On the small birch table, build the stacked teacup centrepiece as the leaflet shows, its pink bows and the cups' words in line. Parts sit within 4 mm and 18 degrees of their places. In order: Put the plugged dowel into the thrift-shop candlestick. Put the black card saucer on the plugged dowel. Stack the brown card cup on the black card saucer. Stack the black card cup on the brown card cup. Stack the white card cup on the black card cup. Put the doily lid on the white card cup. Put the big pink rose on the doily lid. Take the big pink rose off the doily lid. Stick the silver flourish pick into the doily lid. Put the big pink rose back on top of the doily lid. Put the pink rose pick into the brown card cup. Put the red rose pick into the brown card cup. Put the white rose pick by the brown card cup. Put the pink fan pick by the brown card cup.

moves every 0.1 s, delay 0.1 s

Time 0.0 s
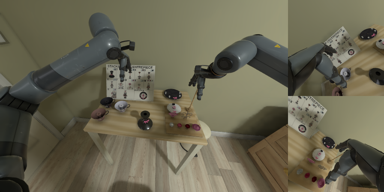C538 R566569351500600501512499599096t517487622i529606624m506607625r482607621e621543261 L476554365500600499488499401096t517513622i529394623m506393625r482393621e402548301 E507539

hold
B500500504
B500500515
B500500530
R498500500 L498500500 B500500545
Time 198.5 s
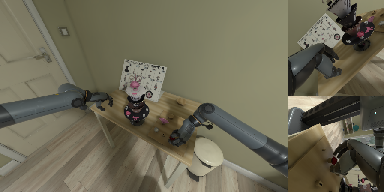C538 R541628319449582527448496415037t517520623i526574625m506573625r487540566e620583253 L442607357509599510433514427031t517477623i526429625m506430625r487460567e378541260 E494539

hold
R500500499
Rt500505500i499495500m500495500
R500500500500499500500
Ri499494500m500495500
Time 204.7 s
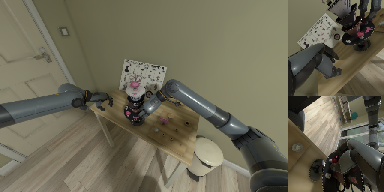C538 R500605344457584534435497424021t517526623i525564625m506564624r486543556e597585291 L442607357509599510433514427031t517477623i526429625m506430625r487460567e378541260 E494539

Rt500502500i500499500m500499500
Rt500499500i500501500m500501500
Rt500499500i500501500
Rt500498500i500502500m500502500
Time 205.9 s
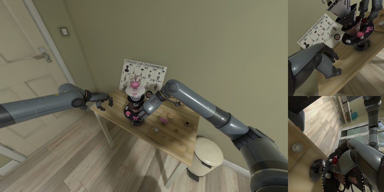C538 R500605344457584534435497424031t517523623i526571624m506570625r487541564e597585291 L442607357509599510433514427031t517477623i526429625m506430625r487460567e378541260 E494539

Rr500499503
hold
Ri500499500 L500500499t500501500
R502497498 L503498495501498502500
R504492496 L507495489502496504500i500499500m500499500
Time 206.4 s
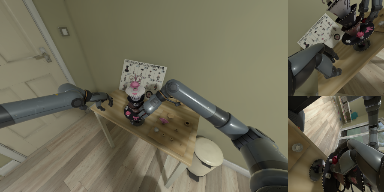C538 R500605343457584533435497424031t517523623i526570624m506570625r487540566e598585290 L443607356508599511434513426031t517477623i526429625m506430625r487460567e378541259 E494539

R508486494499500500500 L512490478503494508500
R512483494498502500500 L518487469504492512500t500501500m500498500
R516488499496505502500 L524486467505491513500
R519494506494509504500 L529487469505490512500i500499500
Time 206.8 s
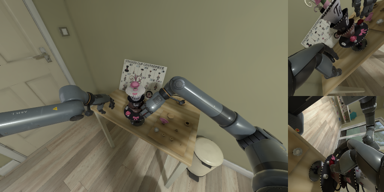C538 R505599342458585532432494426031t517523623i526570624m506570625r487540566e602583289 L449602345490598517441508420033t517478623i526428625m506428625r487460567e376540255 E494539

R520499513492512506500 L535491473504491511500
R521503517491514506500 L541495476504492511500t500501501
R522505517490515506500 L547497481504493510500e525512551
R522505517490515506500 L551500483503493509500t500501500e537512560
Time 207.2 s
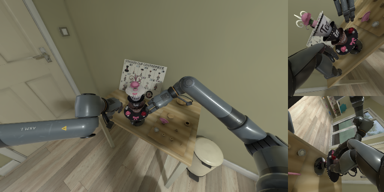C538 R514599348456585530420479443031t517523623i526570624m506570625r487540566e606584283 L466599334473594521451506413035t516479624i526428625m506428625r487460567e382544269 E494539

R522505518490515506500 L554501483503493509500e548512563
R522504517490515507500 L553501483503494509500i500499500m500499500e557508558
R522504516491515507500 L553502484503494509500e565508552
R522504516491515506500 L552505486503494508500e569507543
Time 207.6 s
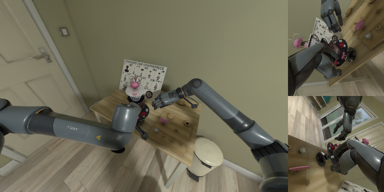C538 R524602356454585527413463467031t517523623i526570624m506570625r487540566e608586277 L489600327458588523460504409036t516479623i526427625m506427625r487460567e407549294 E494539

R521505517490515506500 L550511491502495507500e568505531
R521504517490515506500 L548515497502496505500e565491521
R521505516491515506500 L545521502501498504500e563483512
R522504517491515506500 L543526506501499503500e554493507
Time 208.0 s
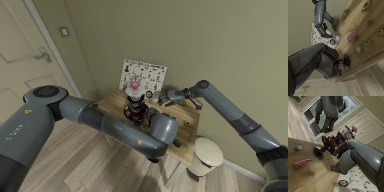C538 R533604363452584525413452494031t517523623i526570624m506570625r487540566e610587274 L509606325449583522465504406036t516479623i526427625m506427625r487460567e436546304 E494539

R522504517490515506500e502500497 L540529509501499501500e547509502
R521504517490515506500e504498494 L536529510500499500500
R520505516491515506500 L526522508500500500500
R520504514492514506500 L517514505
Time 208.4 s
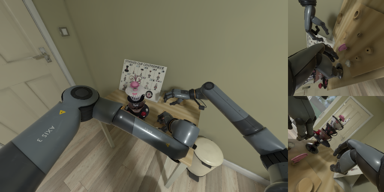C538 R543606370449583523420445521031t517523623i526570624m506570625r487540566e611587272 L524617329446581522467504406036t516479623i526427625m506427625r487460567e455551304 E494539

R514502510494510504500 L508507503
R508501507496506502500
R503501504498503501500
hold
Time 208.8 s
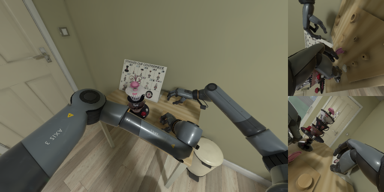C538 R548606374448582523425443534031t517523623i526570624m506570625r487540566e611587271 L527619330447582522467504406036t516479623i526427625m506427625r487460567e456552304 E494539

R500500499
hold
L499500500
L497504500
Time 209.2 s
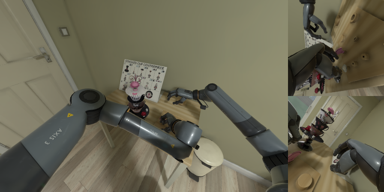C538 R548606374448582523425443534031t517523623i526570624m506570625r487540566e611587271 L527619330447582522466504406036t516479623i526427625m506427625r487460567e456552304 E494539

L495510501
L492515502
L490518502
L490516502
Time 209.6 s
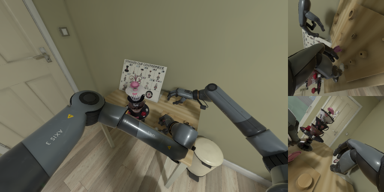C538 R548606374448582523425443534031t517523623i526570624m506570625r487540566e611587271 L524625330447582522466504406036t516479623i526427625m506427625r487460567e454555304 E494539

L492513503
L494509502
L496505501
L499502500
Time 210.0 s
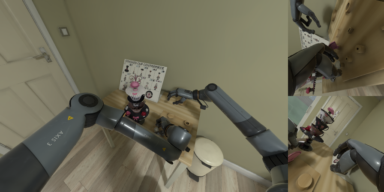C538 R548606374448582523425443534031t517523623i526570624m506570625r487540566e612587271 L521629331447582522466504406036t516479623i526427625m506427625r487460567e452556304 E494539

hold
L500500500
Lt500497500i500504500m500503500
Lt500495500i499506500m500505500
Li499506500m500505500
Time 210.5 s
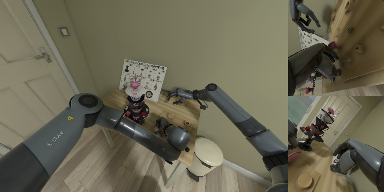C538 R548606374448582523425443534031t517523623i526570624m506570625r487540566e612587271 L521629331447582522466504406031t516477623i526430625m506429625r487460567e452556304 E494539

Lt500496500i499507500m500505500
Lt500496500i499507500m500505500
Lt500496500i499507500m500505500
Lt500501500i500502499m500506500
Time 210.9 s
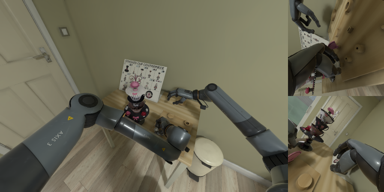C538 R548606374448582523425443534031t517523623i526570624m506570625r487540566e611587271 L521629331447582522466504406022t516474624i525436626m506435625r487460567e452556304 E494539

Lt501497499i500504499m500501499
Lt501492498i500505498m500502498r500500498
Lt501490498r500500497
Lt501490498i500505499m500503499
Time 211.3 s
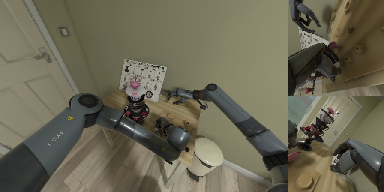C538 R548606374448582523425443534031t517523623i526570624m506570625r487540566e611587271 L521629331447582522466504406021t517474623i525437625m506436624r487459565e452556304 E494539

Lr500500497
Li500506498r500500497
Lt501492498
Lr500500497
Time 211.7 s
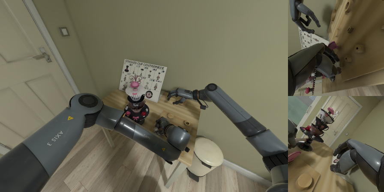C538 R548606374448582523425443534031t517523623i526570624m506570625r487540566e611587271 L521629331447582522466504406021t517473623i525437625m506436624r487459561e452556304 E494539

L500499500
L500495500
L499490500r500499498e500492501
L498483501
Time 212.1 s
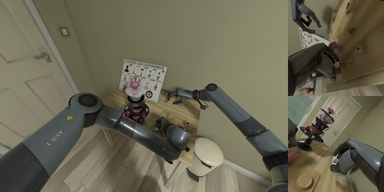C538 R548606374448582523425443534031t517523623i526570624m506570625r487540566e612587271 L521627331447582522466504406021t517473623i525437625m506436624r487459559e452555304 E494539

L497475504500498500500
L495468510500496500500r500499498
L492464516500495500500
L489463522500493500500
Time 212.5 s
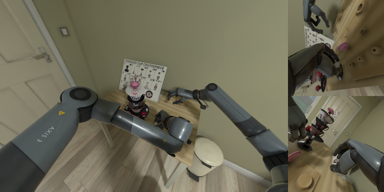C538 R548606374448582523425443534031t517523623i526570624m506570625r487540566e612587271 L518614335446582520471504404021t517473623i525437625m506436624r487458557e449549305 E494539

L487466528500493500500e491483500
L485472532500493500500e493483499
L485476534500493500500
L487482529500495500500
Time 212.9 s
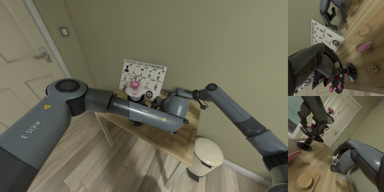C538 R548605374448582523425443534031t517523623i526570624m506570625r487540566e612587271 L512600349444582513482504402021t517473623i525437625m506436624r486458556e445542304 E494539

L490486521501496500500
L494493510
L498498503
hold
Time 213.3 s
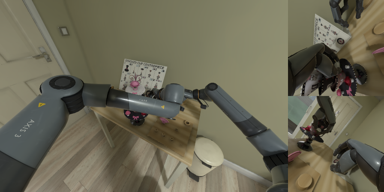C538 R548605374448582523425443534031t517523623i526570624m506570625r487540566e612587271 L510597355444582512485504401021t517473623i525437625m506436624r486458556e444541304 E494539

hold
L497503499
L495505499499500500500
L493508500499500499500
L493511500499500499500
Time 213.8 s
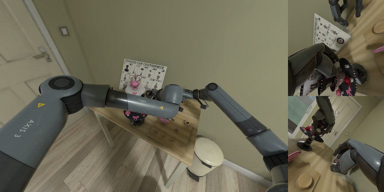C538 R548605374448582523425443534031t517523623i526570624m506570625r487540566e612587271 L508598354444582511485504401021t517473623i525437625m506436624r486458556e443542304 E494539

L496510500
L499506500
L500503499
hold
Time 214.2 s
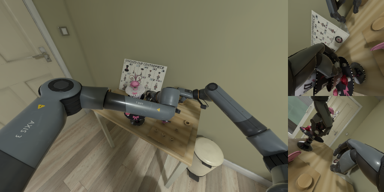C538 R548605374448582523425443534031t517523623i526570624m506570625r487540566e612587271 L507602354445583511485503401021t517473623i525437625m506436624r486458556e442543304 E494539

hold
hold
L500500501
L500501501
hold
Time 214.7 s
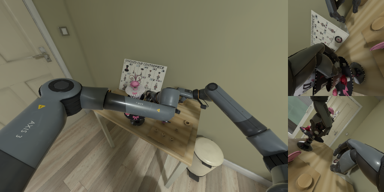C538 R548605374448582523425443534031t517523623i526570624m506570625r487540566e612587271 L507602355445583511485503401021t517473623i525437625m506436624r486458556e442543304 E494539

hold
L499501500
L500502500
L500502500
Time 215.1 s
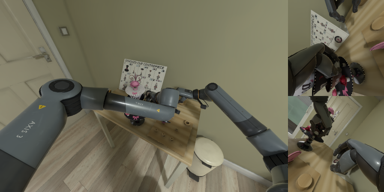C538 R548605374448582523425443534031t517523623i526570624m506570625r487540566e612587271 L507603355445583511485503401021t517473623i525437625m506436624r486458556e442544304 E494539

L500502500
hold
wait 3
L500501500
L500502500
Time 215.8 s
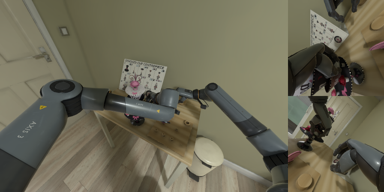C538 R548605374448582523425443534031t517523623i526570624m506570625r487540566e612587271 L507603355445583511485503401021t516474623i525437625m506436624r486458556e442544304 E494539

L500503500
L500504499
L500504499
L500503500t500492498i500505499r500499500
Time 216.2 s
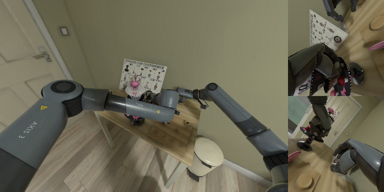C538 R548605374448582523425443534031t517523623i526570624m506570625r487540566e612587271 L507605355445583511485503401021t516473623i525437625m506436624r486458556e442545304 E494539

L500502500
hold
hold
Lt501494499i500504499
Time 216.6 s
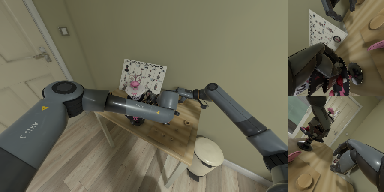C538 R548605374448582523425443534031t517523623i526570624m506570625r487540566e612587271 L507606355445583511485503401021t516473623i525437625m506436625r486457556e442545304 E494539

Lt500498500i500501500m500501500
Lt500501500i500499500m500499500
Lt500501500i500499500m500498500
Lt500502500i500498500m500498500
